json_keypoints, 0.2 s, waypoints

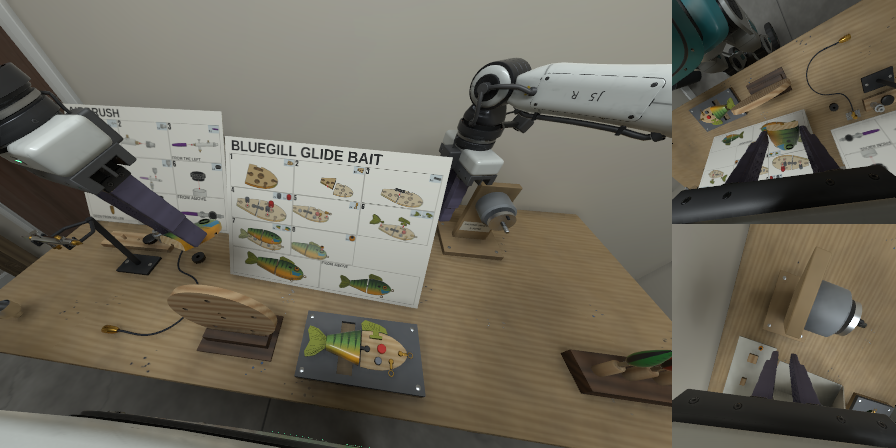R 561 -190 103, -1 -1 -100, -98 -18 2, 21. L 340 262 219, 19 -22 -96, 31 94 -15, 58. Base. Head 7 46. Camera 150 10 459, 69 8 -72, 12 -99 0
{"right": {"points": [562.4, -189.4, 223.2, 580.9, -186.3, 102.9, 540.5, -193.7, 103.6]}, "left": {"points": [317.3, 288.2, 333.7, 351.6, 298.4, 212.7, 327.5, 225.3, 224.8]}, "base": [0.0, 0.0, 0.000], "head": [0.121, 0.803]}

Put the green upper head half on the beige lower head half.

{"right": {"points": [597.3, -176.8, 194.4, 617.6, -174.9, 74.4, 576.7, -179.2, 74.5]}, "left": {"points": [320.2, 255.0, 340.8, 353.8, 250.7, 220.8, 323.8, 191.2, 233.7]}, "base": [0.2, 0.0, 0.000], "head": [0.119, 0.804]}
